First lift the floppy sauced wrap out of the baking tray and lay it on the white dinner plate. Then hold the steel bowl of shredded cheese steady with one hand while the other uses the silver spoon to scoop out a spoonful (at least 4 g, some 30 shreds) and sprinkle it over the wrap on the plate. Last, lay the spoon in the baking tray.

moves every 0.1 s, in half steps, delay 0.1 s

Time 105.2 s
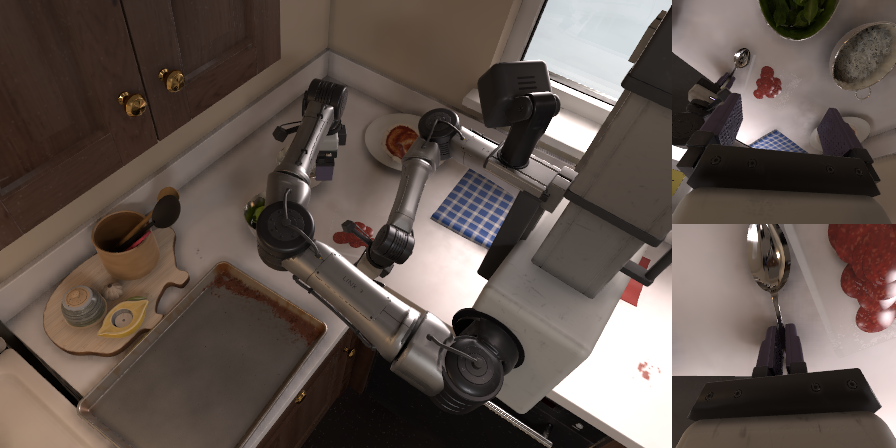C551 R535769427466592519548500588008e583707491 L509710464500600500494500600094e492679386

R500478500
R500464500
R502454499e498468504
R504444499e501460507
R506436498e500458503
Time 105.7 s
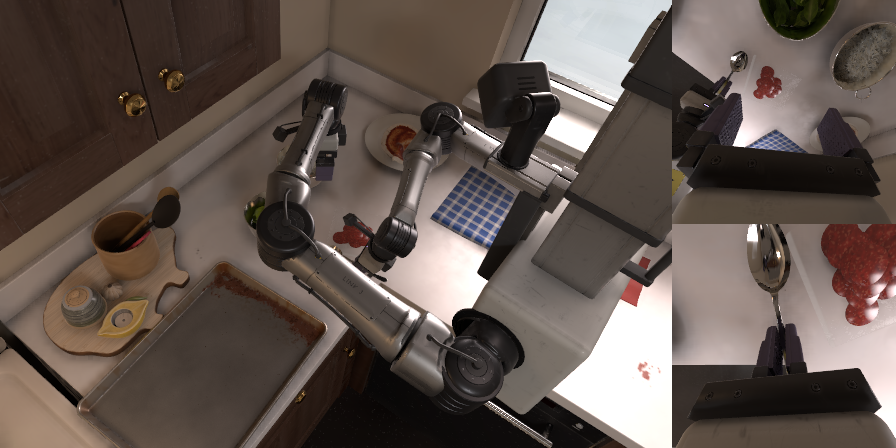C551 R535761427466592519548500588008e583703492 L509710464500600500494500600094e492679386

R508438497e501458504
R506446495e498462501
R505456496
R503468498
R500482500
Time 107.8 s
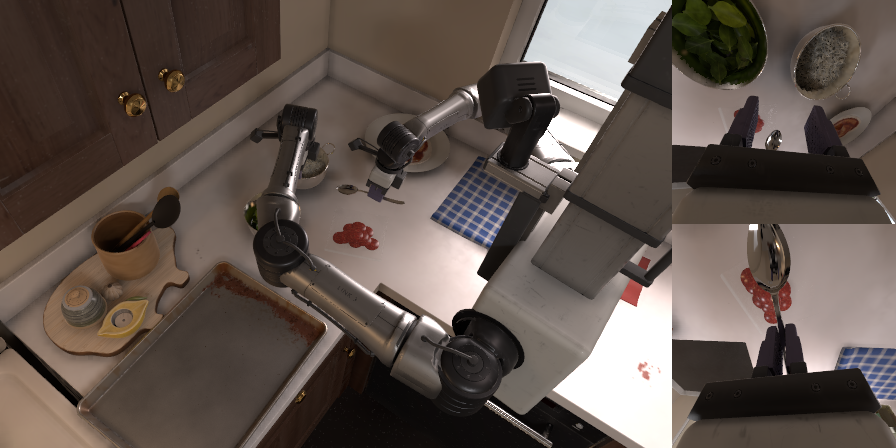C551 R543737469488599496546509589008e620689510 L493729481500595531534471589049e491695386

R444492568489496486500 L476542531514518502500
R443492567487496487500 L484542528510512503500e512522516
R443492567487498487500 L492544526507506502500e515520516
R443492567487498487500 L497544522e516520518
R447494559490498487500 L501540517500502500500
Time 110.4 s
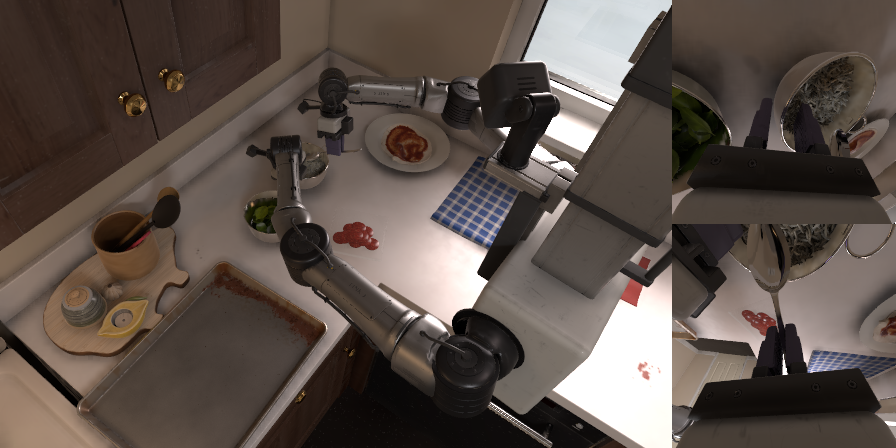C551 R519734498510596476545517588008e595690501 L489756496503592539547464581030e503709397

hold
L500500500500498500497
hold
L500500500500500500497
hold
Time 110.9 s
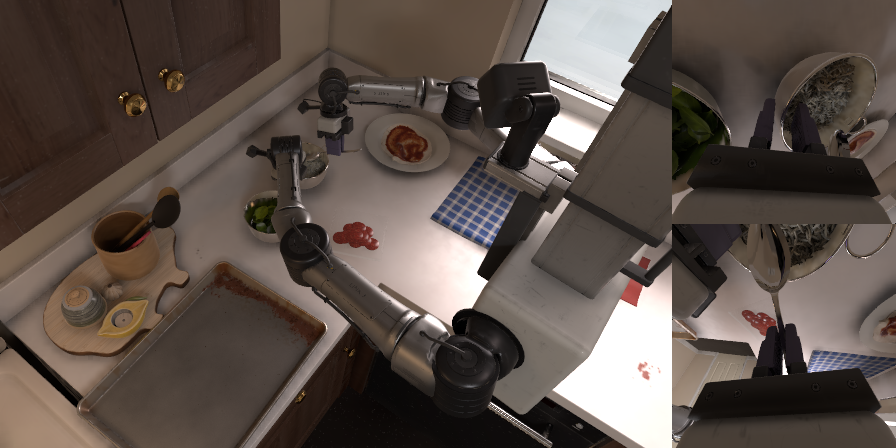C551 R519734498510596476545517588008e595690501 L489756496503592539546464581021e503709397

L500500500500500500497
hold
L500500500500500500497
hold
L500500500500500500497
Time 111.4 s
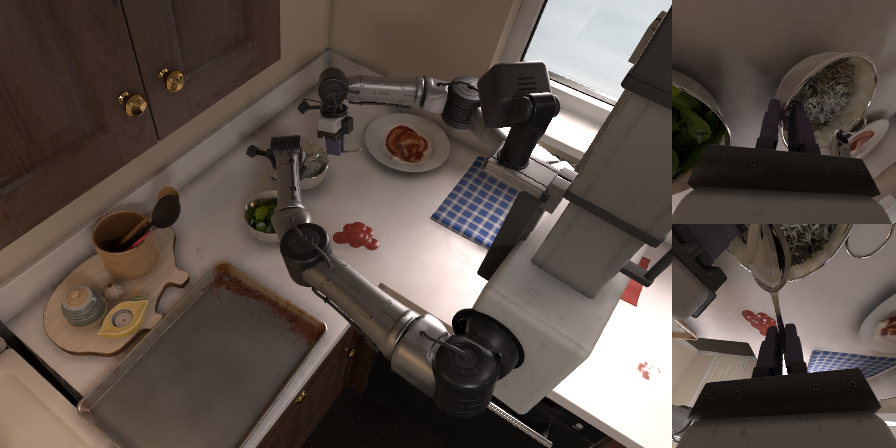C551 R519734498510596476545517588008e595690501 L489756496503592539546464581015e503709397

hold
L500500500500500500497
hold
hold
hold
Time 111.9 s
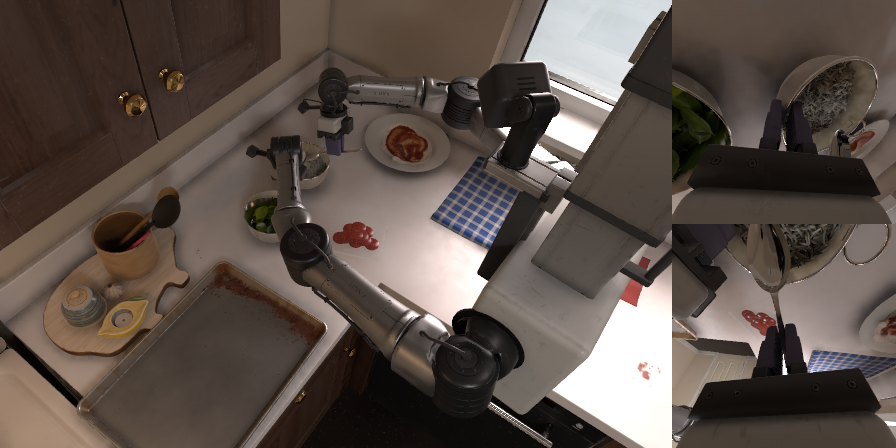C551 R519734498510596476545517588008e595690501 L489756495503592539546464581010e503709397

hold
hold
hold
hold
hold
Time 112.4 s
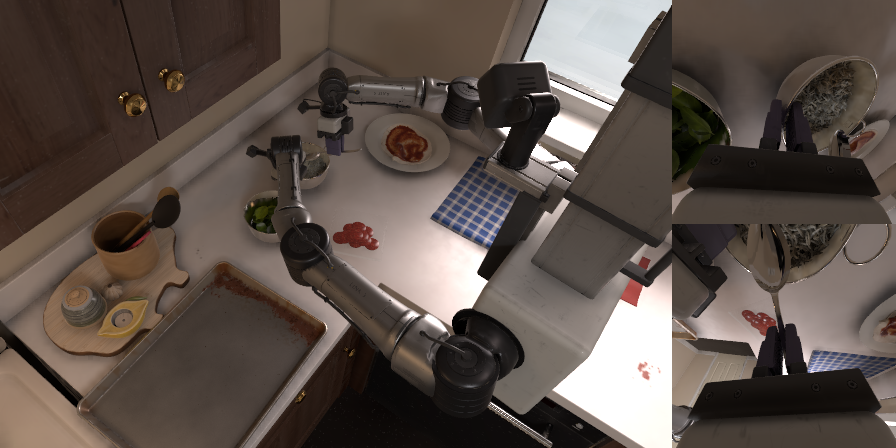C551 R519734498510596476545517588008e595690501 L489756495503592539546464581010e503709397

hold
R499506498499502498500
R496514498495504496500
R492528496490506493500
R491536495485508491500
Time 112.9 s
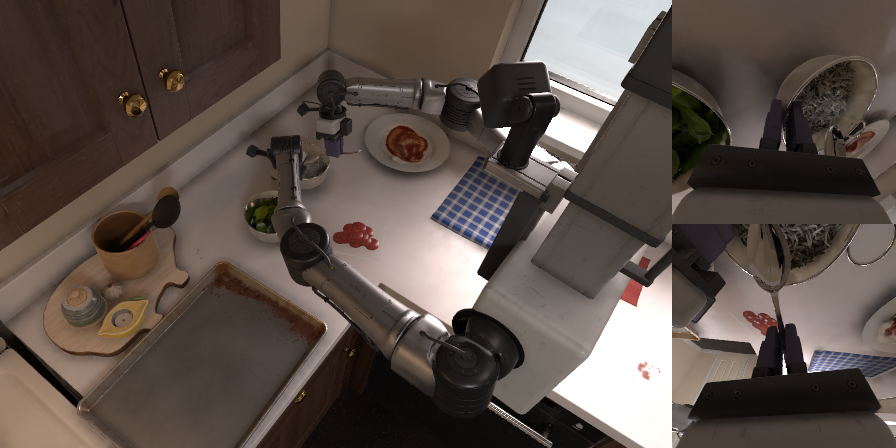C551 R518736498512595473547519586008e594691501 L489756495503592539546464581010e503709397

R488540494483510491500
R486538495484510495500
R486534498487510500500
R486530501491510505500
R484526502491510507500
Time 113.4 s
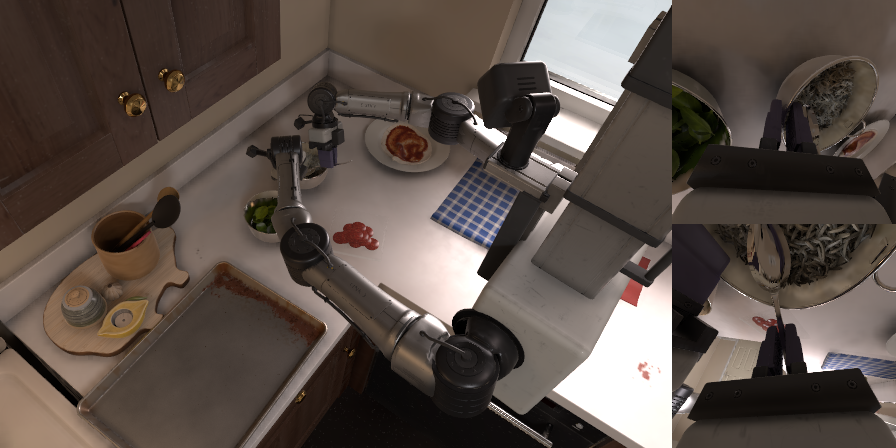C551 R514746497512590458556529577009e588700496 L489756495503592539546464581010e503709397

R481524505492510509500
R480520510495510509500
R485514517495508509500
R490510523496506508500
R495508526501502507500
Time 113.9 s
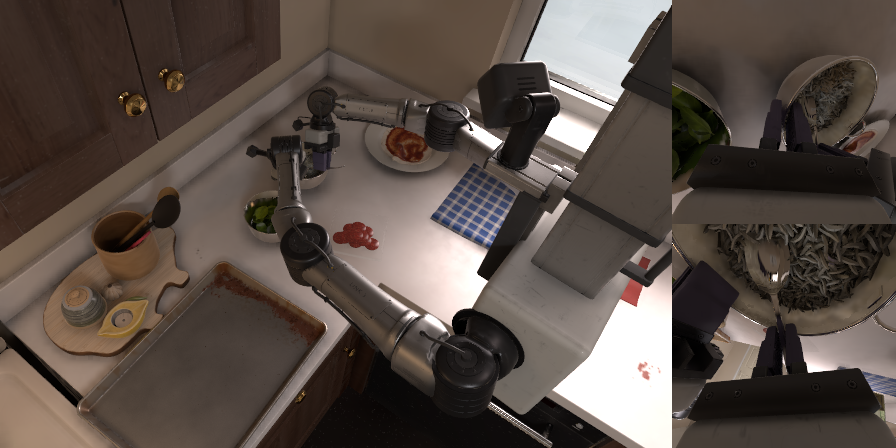C551 R510751500502588452559538571009e586703495 L489756496503592539546464581010e503709397

R501504527508498504500
R506502528513494500500
R510500525517488499500
R512500521523486500500
R511500517527486502500
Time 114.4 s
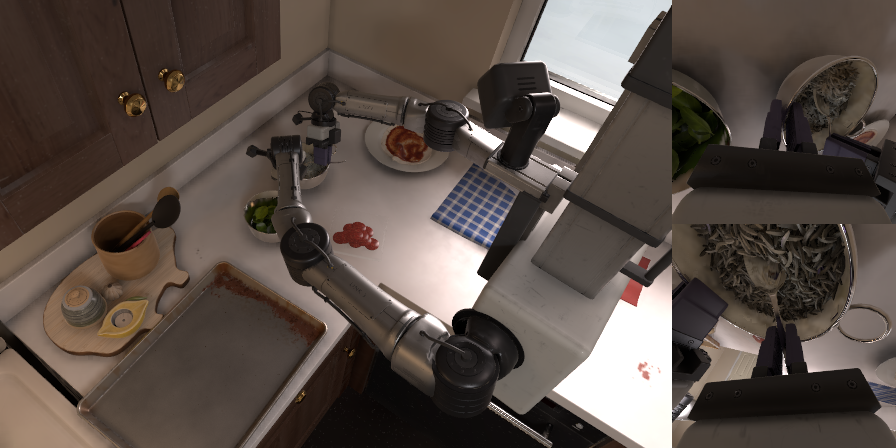C551 R511752507502592461553532578009e585703494 L489756496503592539546464581010e503709397

R510500513525486503500
R508500507525486506500
R505498504526488508500
R505498504527488509500
R504500502526488510500
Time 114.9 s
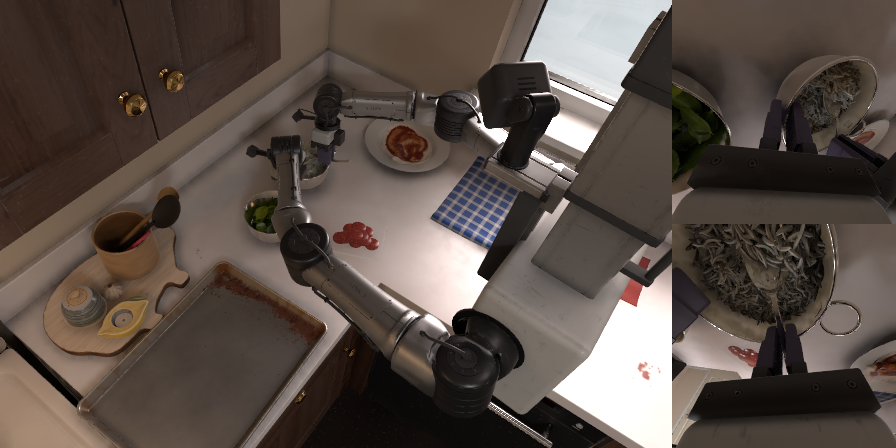C551 R513752509501599485541514590009e592699499 L489756495503592539546464581010e503709397

R502500499524490512500
R500498497524492514500
R500500497523494517500e528482516
R499500496520496520500
R499498493516498523500
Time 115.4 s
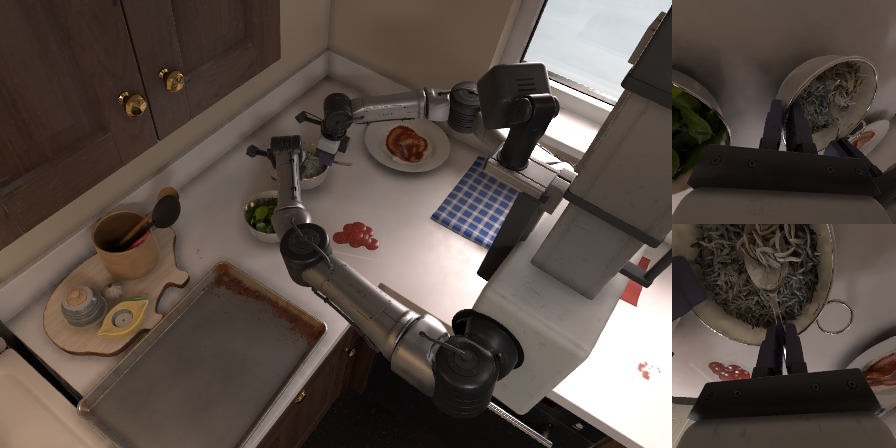C551 R514752509488599508533497594009e599695503 L489756495503592539546464581010e503709397

R500496490512498526500
R501494492511500527500
R501492492506500528500
R503490490502500529500
R504488489501500527500
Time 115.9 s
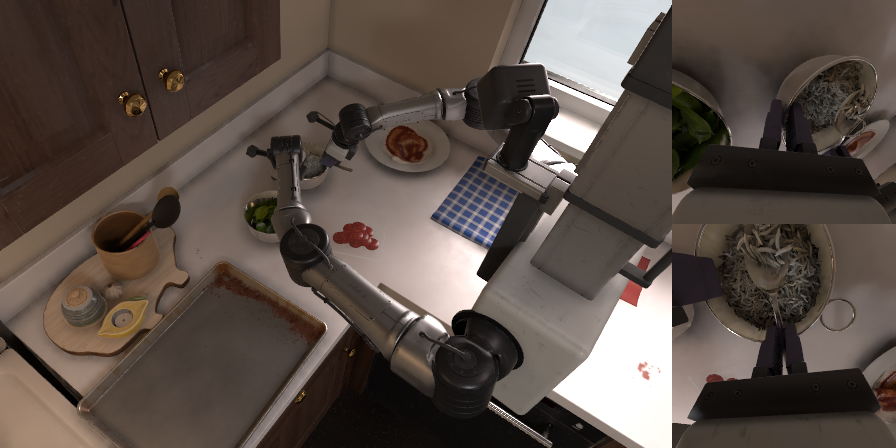C551 R514750506464592517534496594009e610694508 L489756495503592539546464581010e502709397

R504490492500500520500
R502494496500500513500
R502498499501500507500
hold
hold
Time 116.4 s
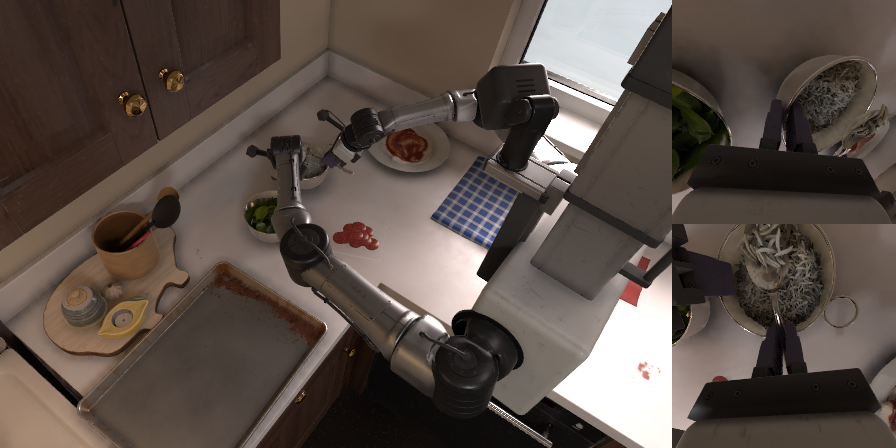C551 R515749505451586517534501594008e617696510 L489756495503592539546464581010e502709397

hold
hold
hold
hold
R502496499498500494500
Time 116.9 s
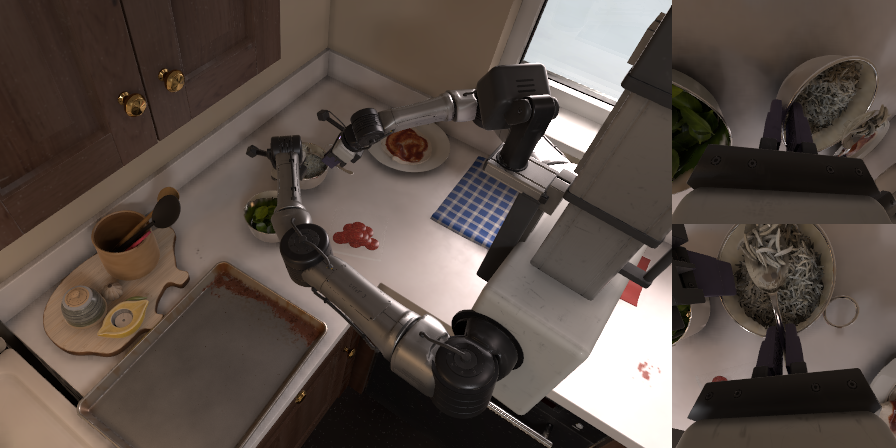C551 R515749505451586517534501594008e617696510 L489756495503592539546464581010e502709397

R503494498494500489500
R508490497488500481500
R512488496483502475500
R512484493481502472500
R514482492480500470500
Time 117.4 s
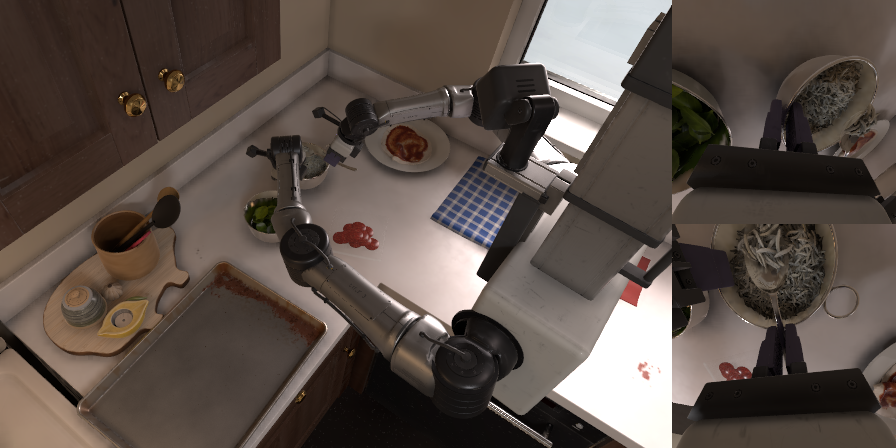C551 R517746504466594508535505594008e614694509 L489756495503592539546464581010e502709397

R514482492478500469500
R512484493478502469500
R508488497478504472500
R503492498476506473500
R502496499476508473500
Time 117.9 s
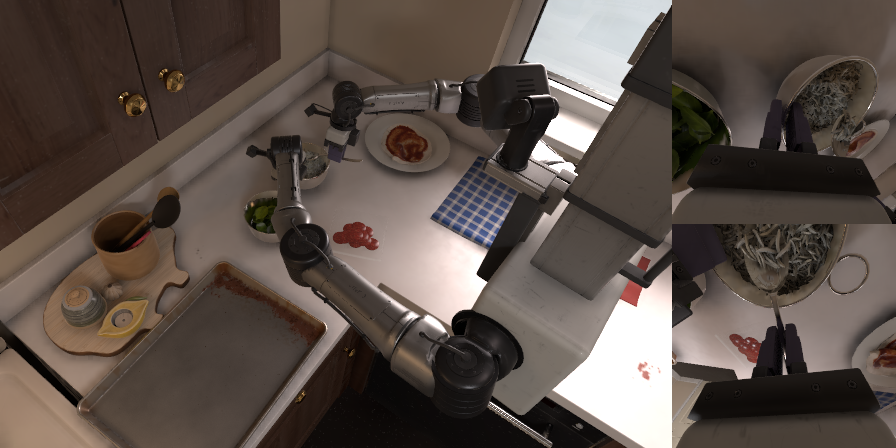C551 R519742502493599488539513591009e605691506 L489756495503592539546464581010e502709397

R500498500476508473500
R498500501475508474500
R496504501476510476500
R494512502480510480500
R492518503483510488500
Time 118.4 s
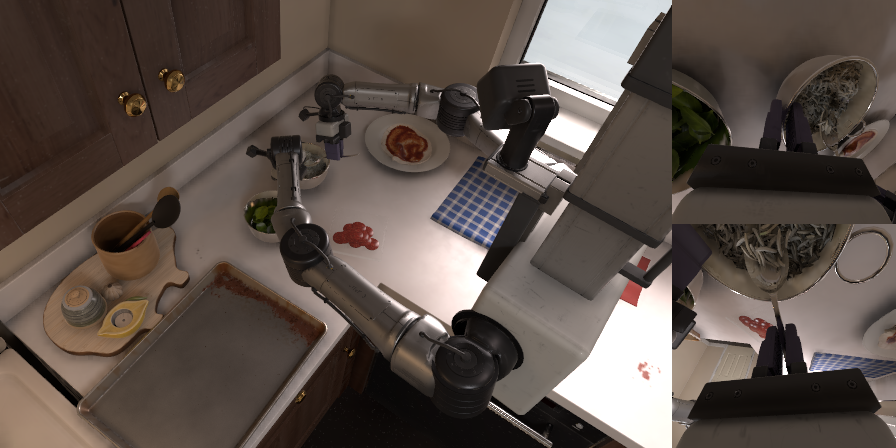C551 R519742502515593465551523583009e593694500 L489756495503592539546464581010e502709397

R492524506489510496500
R489526509493508501500
R486526511494508505500
R484522512493508508500
R485516517495508506500
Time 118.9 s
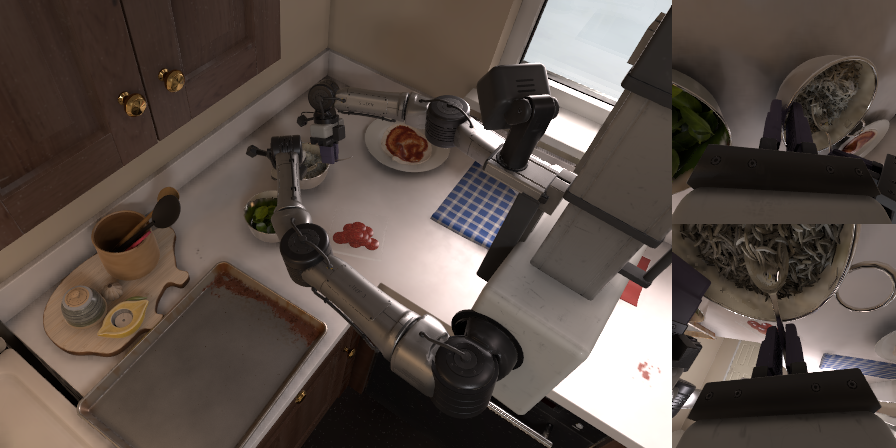C551 R516749504513588455558530576009e586700495 L489756495503592539546464581010e502709397

R485512519499504506500 L500500500
R490508523506498505500
R497506522512492506500
R503502520518488504500
R507500515524486502500
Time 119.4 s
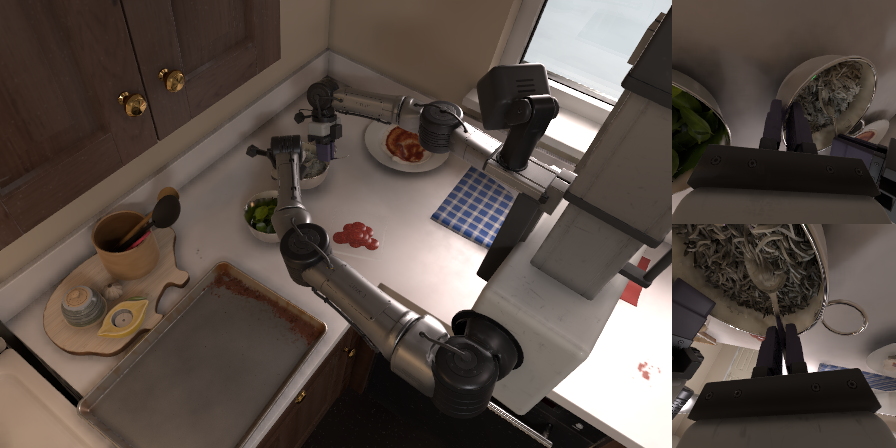C551 R513751510509591459555530578009e581701491 L489756496503592539546464581010e503709397

R507500509527484502500
R508500507525484503500
R505498504525486506500
R503498500526486510500
R503500498527488512500
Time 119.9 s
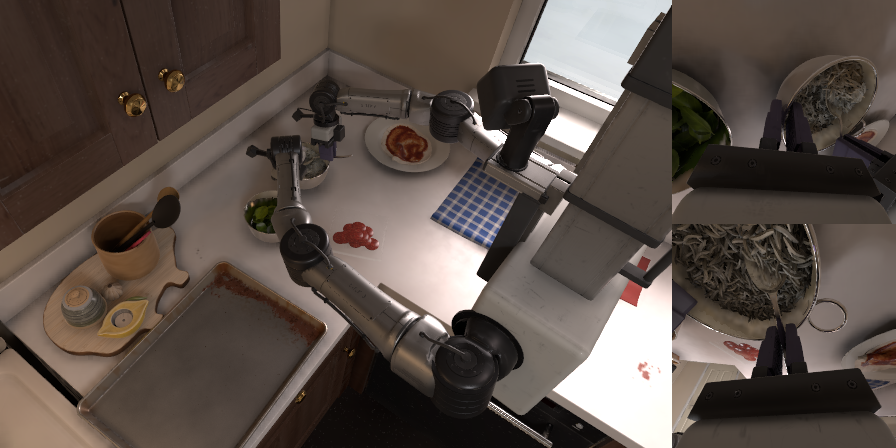C551 R515751512510598483542512590009e588697496 L489756495503592539546464581010e502709397

R500500497525490513500e530476520
R499500496524490514500
R498500494522492518500
R497502492519496521500
R496500488515498526500
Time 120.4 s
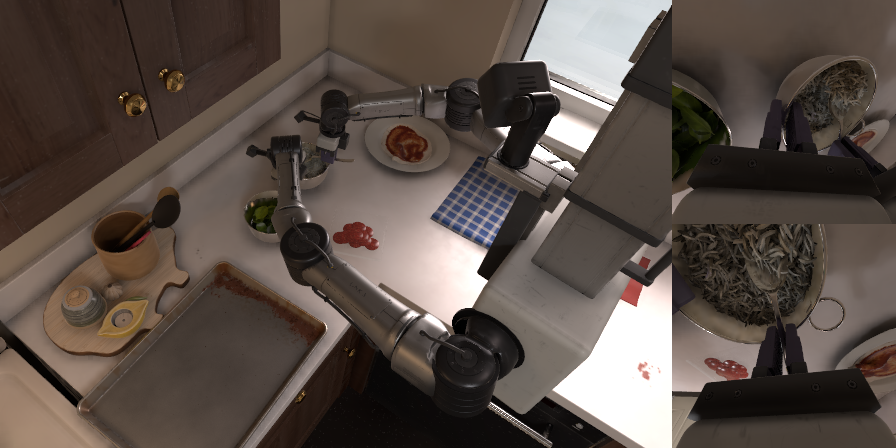C551 R515752510493600507533495594009e598691503 L489756495503592539546464581010e503709397

R495500486512498529500
R496500488511498527500
R497496490509500528500
R499494488506500531500
R501490489503500530500
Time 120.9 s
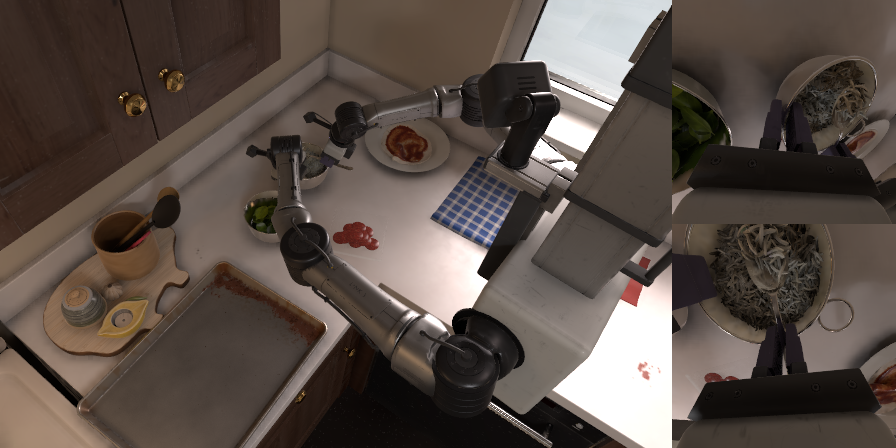C551 R514751507469594516534495594009e607691507 L489756495503592539546464581010e503709397

R503488490501500527500
R502488493500500520500
R501492494501500514500
R500496497
hold
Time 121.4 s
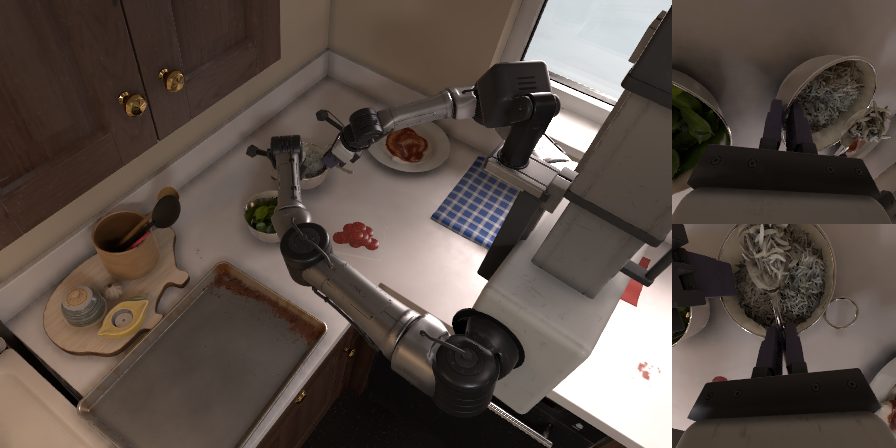C551 R514749505452586517534500594009e616693510 L489756495503592539546464581010e503709397

hold
hold
hold
hold
R506500501500502500500
R511500504500506500500
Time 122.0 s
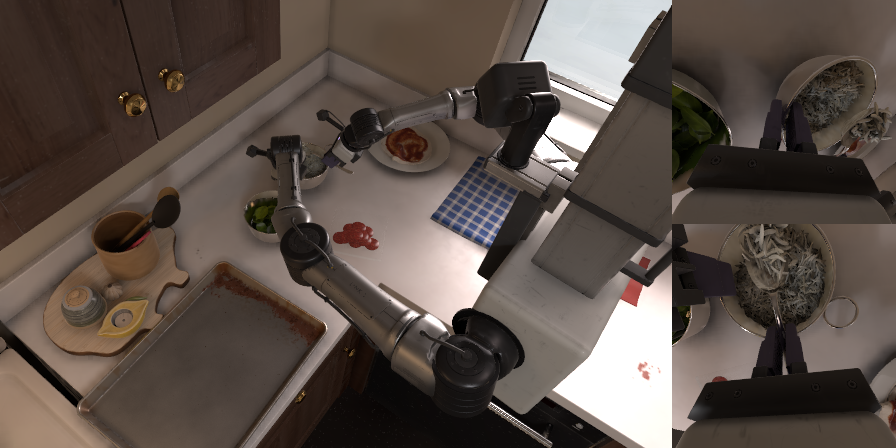C551 R514749505452586517534500594009e616693510 L489756495503592539546464581010e503709397

R519500508501512502500
R526500510501518502500
R535500513500522500500
R542500515500526500500e528494506
R549500518500530500500e533494507
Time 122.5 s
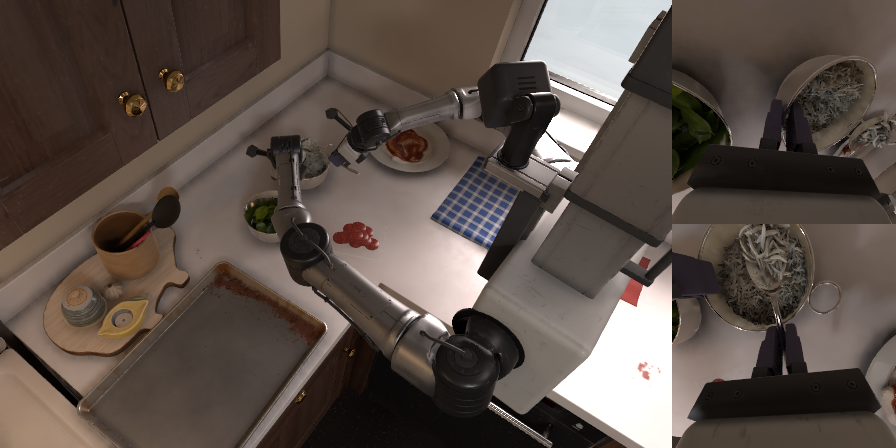C551 R520749507454585524546500589009e621693511 L489756495503592539546464581010e503709397

R554500521501532502500e535498506
R557502522501534502500e538502506
R559502520500536500500e536500505
R557502522500536500500e534500504
R557502522500536500500e532502503
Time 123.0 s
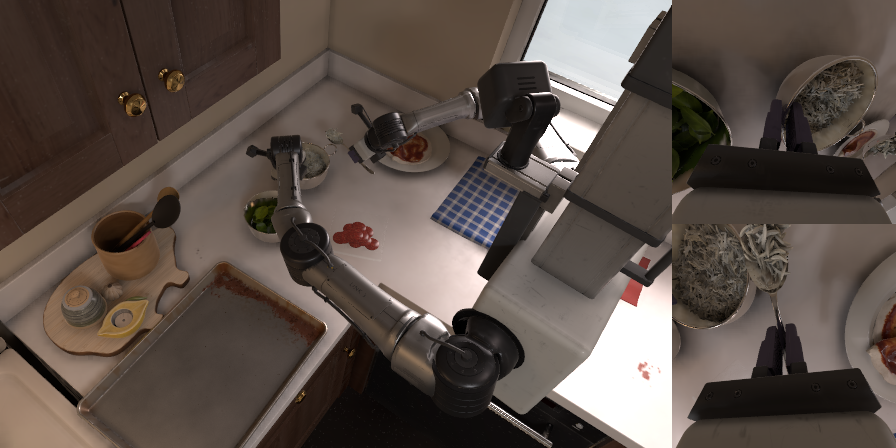C551 R535749512462585537571501571009e631693513 L489756495503592539546464581010e503709397

R557506522499534498500e532502503
R558508523499534498500
R559508528497536500500
R559510528496538498500
R558510529496538498500
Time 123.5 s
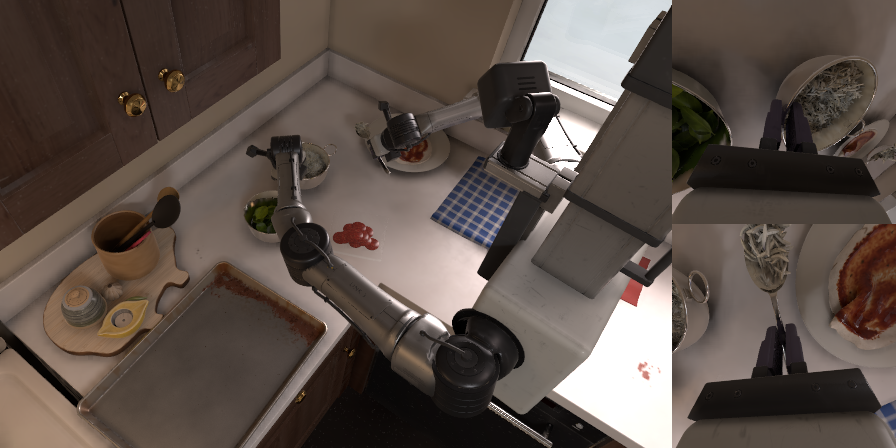C551 R551751519477586546590501543009e640694513 L489756495503592539546464581010e503709397

R558512529494536499500
R558514529493536498500
R556512527493536498500e532498498
R548506523490530497500e529494498
R543504523486526498500
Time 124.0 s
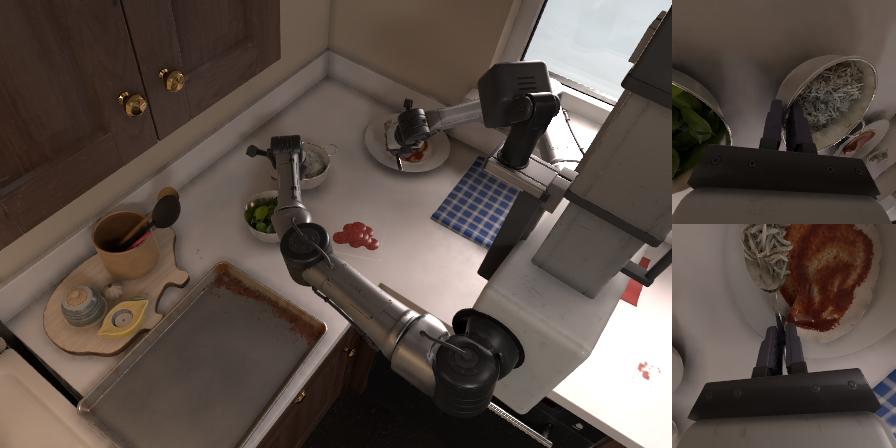C551 R568754527496589546600501507009e650695513 L489756495503592539546464581010e503708397

R534500522482522496500
R526494518476518496500
R517488515472512496500
R510486513469506496500
R503482510466502498500
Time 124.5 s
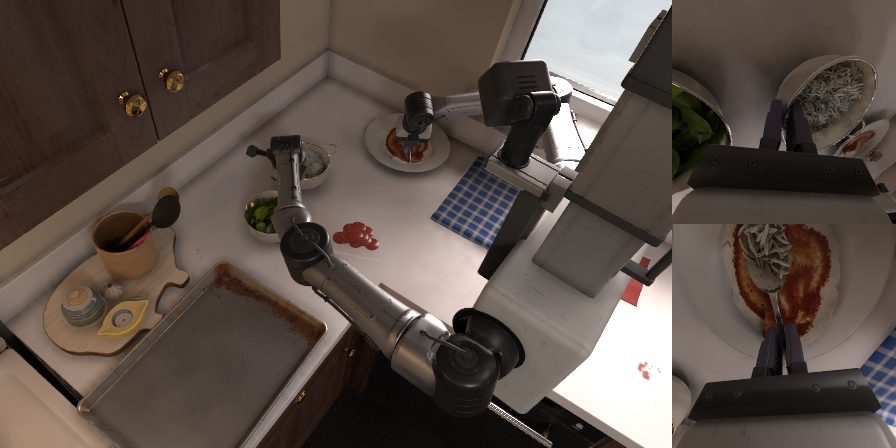C551 R575753532506597525599497490009e653694512 L489756495503592539546464581010e503708397

R499480508463500498500
R499478508465500497500
R499480508465500497500
R498480507466500498500
R499480506466500498500
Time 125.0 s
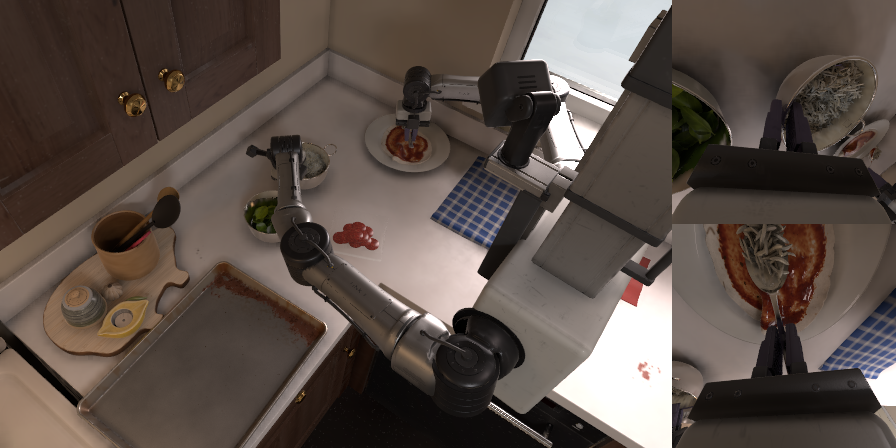C551 R575748535508600495599492492009e650693513 L489756495503592539546464581010e503708397

R499482506469500499500
R500484503470500498500
R499484498473498498500
R499486496476500498500
R499486493478500497500
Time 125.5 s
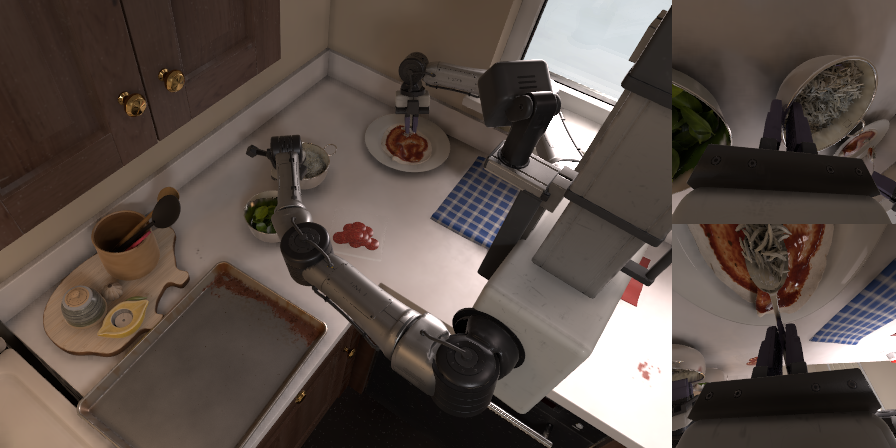C551 R575743535510593466599488495009e643694513 L489756495503592539546464581010e503708397

R500488490478500497500
R499488488476500498500
R497488487476500498500
R497486490476500498500
R498486494473500498500
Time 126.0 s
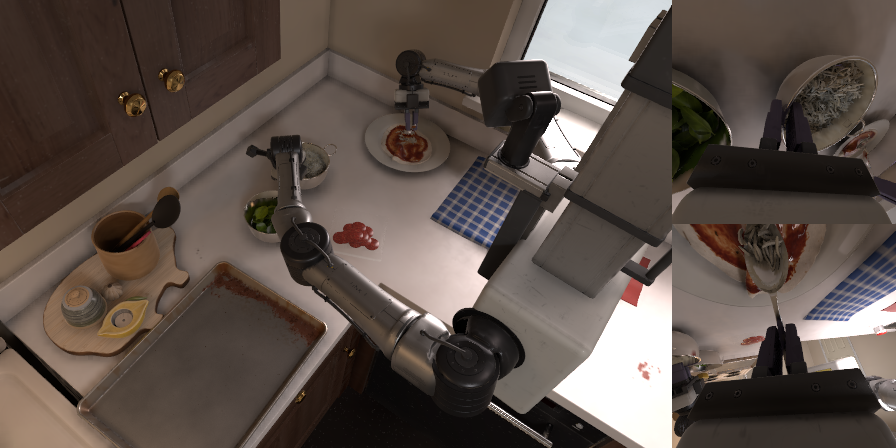C551 R575740532511583446599485498009e638696513 L489756495503592539546464581010e503708397

R499488498473500498500
R498490504475500497500e466496496
R499492508480498497500e460476498
R501492514489500499500e465466497 Le499500498
R503494518500500500500e479476499
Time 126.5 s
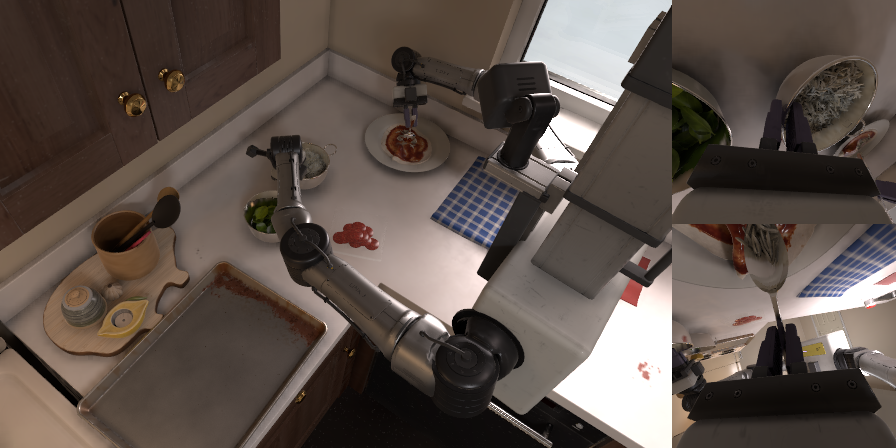C551 R574736533513568427599483502009e628693512 L489756495503592539546464581010e503709397

R503498518511500501500e500486500
R504504515521500501500e518484501
R504506515530500502500
R505506516535500503500
R505506516538500503500
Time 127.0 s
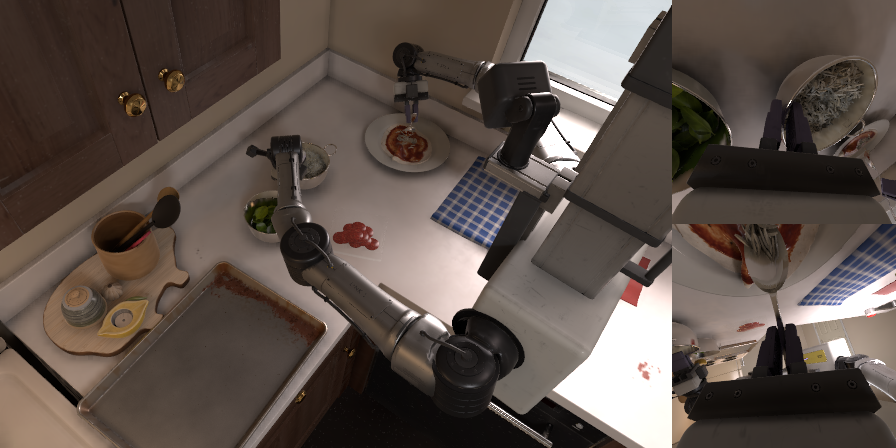C551 R575737537512577437599484500009e630689512 L489756495503592539546464581010e503708397

R505506514538500503500
R505506514537500502500
R507504515537500502500
R505504516538500503500
R504502515535500503500
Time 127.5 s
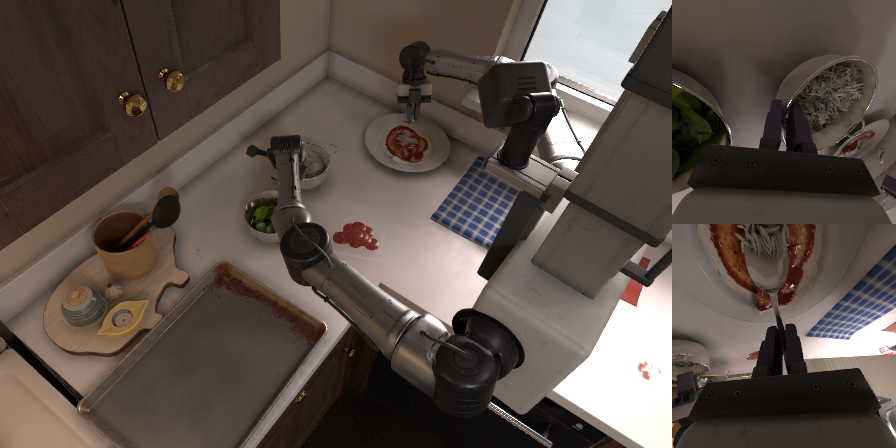C551 R576738541510594468599488495009e641684513 L489756495503592539546464581010e503708397

R504502512530500502500
R503502510524500502500
R502502509521500501500
R502500506516500501500
R502500503508500501500
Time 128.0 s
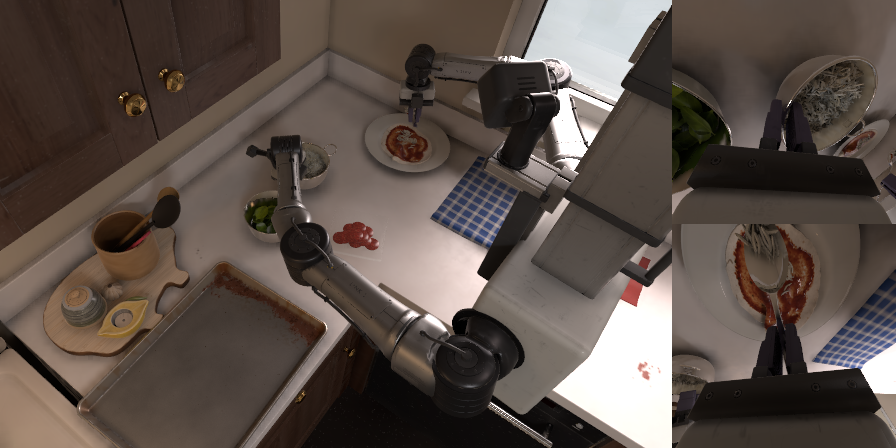C551 R577739544508600494599492492009e647682512 L489756495503592539546464581010e503708397

hold
R500500500503500500500
hold
hold
hold
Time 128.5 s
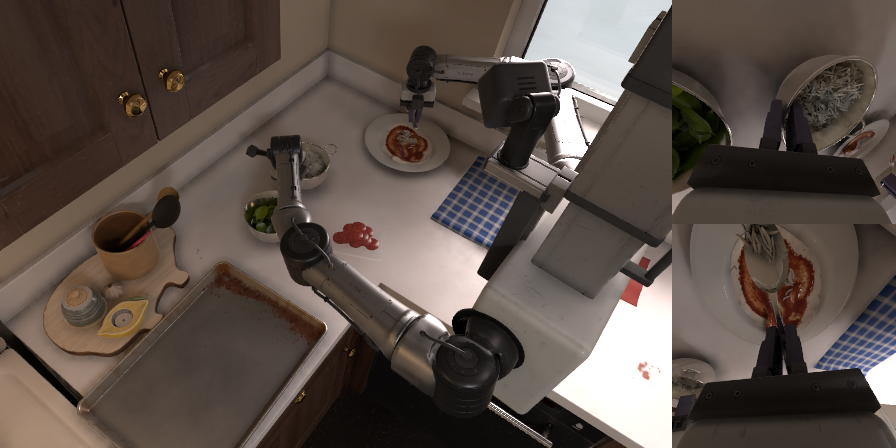C551 R578739544507600499599493492009e648681512 L489756495503592539546464581010e503708397

hold
hold
R504502495498496497500
R510504487496490495500
R518506474495480491500
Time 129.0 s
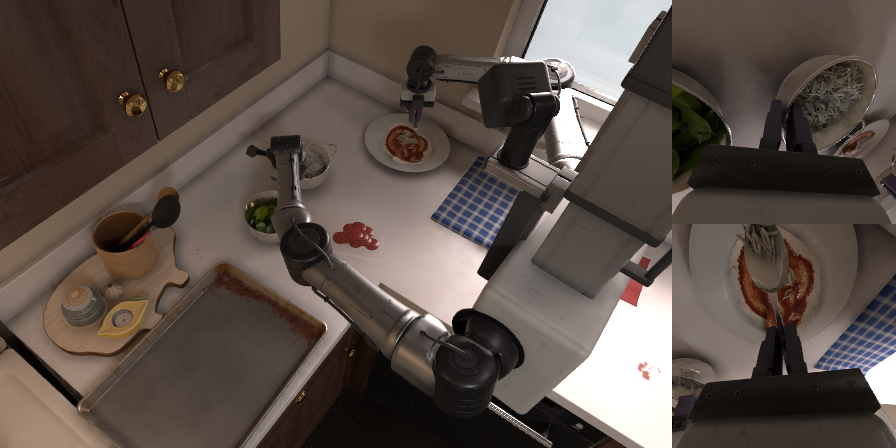C551 R578739544508600499599492493009e648681512 L489756495503592539546464581010e503708397

R525506463493474488500
R528508458492470486500e512496499
R530510457491468485500e513494497
R527508459491468485500
R526506462489468483500
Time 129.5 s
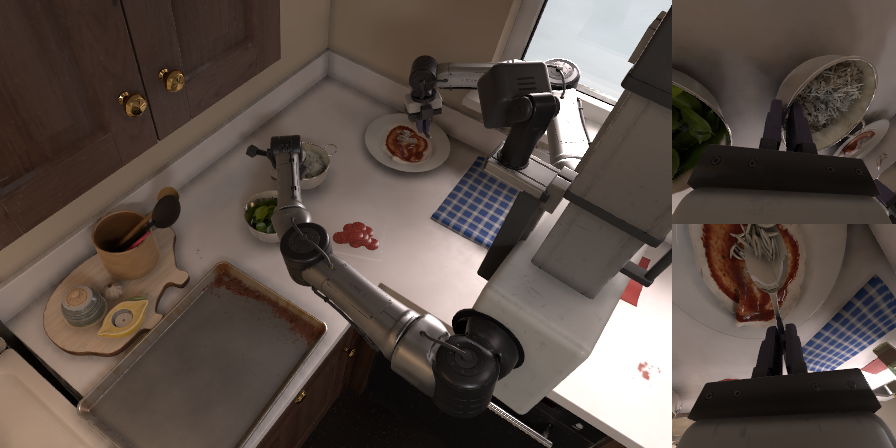C551 R584741535520598496597481518009e652681512 L489756495503592539546464581010e503709397

R520502470490470480500
R513500477492474476500
R506496485492476473500
R504494489492476473500
R504494489492476473500
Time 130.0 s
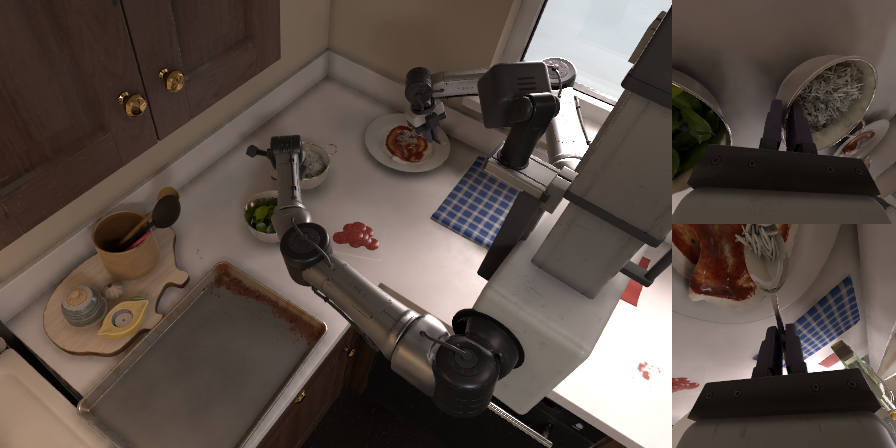C551 R589742527540591495583466545009e648680512 L489756495503592539546464581010e503709397

R504496489492476473500
R503494490491478472500
R499492493490480470500
R495492496490482470500
R490494497488486469500e442490494
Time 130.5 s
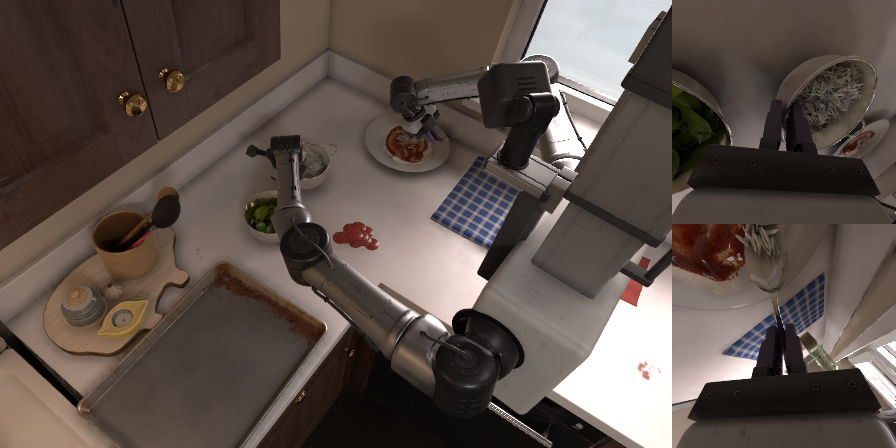C551 R590740524566576500557451565009e635680512 L489756495503592539546464581010e503709397

R486494498490490467500e425476487
R483492501490492467500e414466480
R484490502490492467500e412466474
R487490503490492470500e418472472
R488494501493496478500e439484476
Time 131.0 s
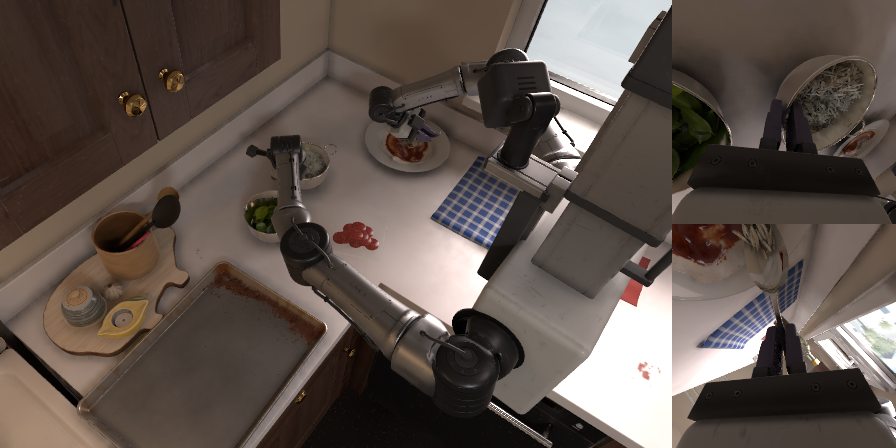C551 R586738524584555500537444574009e617673508 L489756495503592539546464581010e503708397

R491496502496498488500e462490484
Re484494492
hold
R501498502502500509500
R501496504502500519500
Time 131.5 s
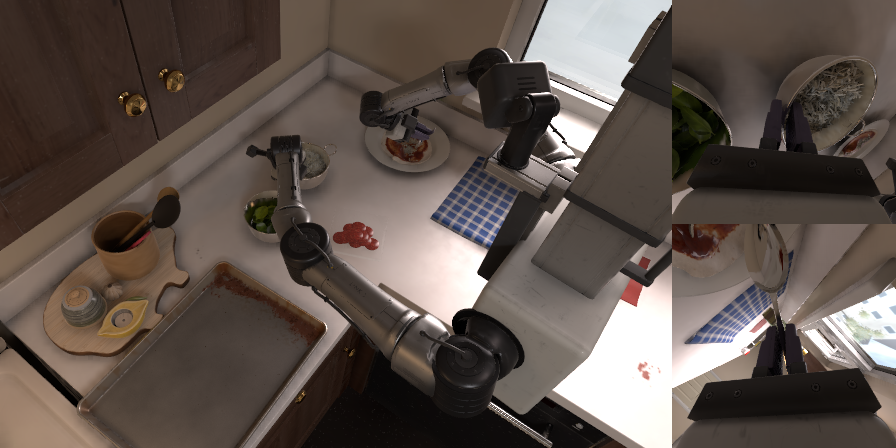C551 R585737525589545500529443577009e608671504 L489756495503592539546464581010e503708397

R499492506501502527500
R499492506503502533500
R499492506503502536500
R499492506501502537500e569496515
R496492508501504537500e569506515
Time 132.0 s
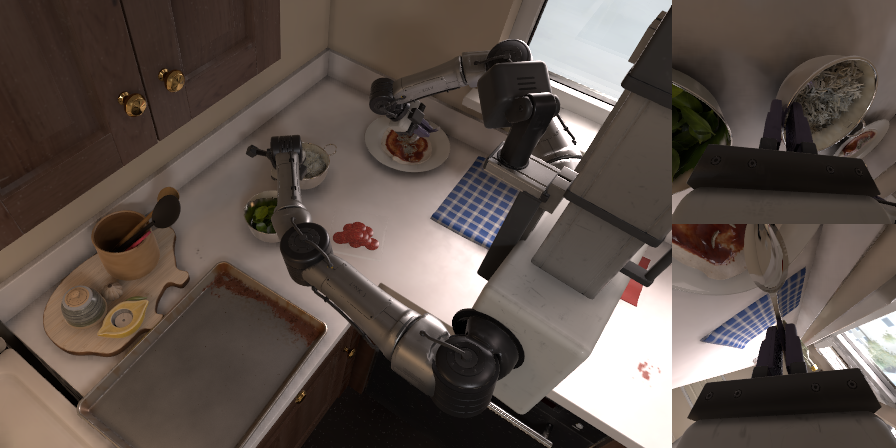C551 R584736526575566500543451576009e619666506 L489756495503592539546464581010e503708397

R495494509501504537500
R487498510501500537500
R485502509501500537500e554520511
R482504509501500537500e551526511
R480504510501500537500
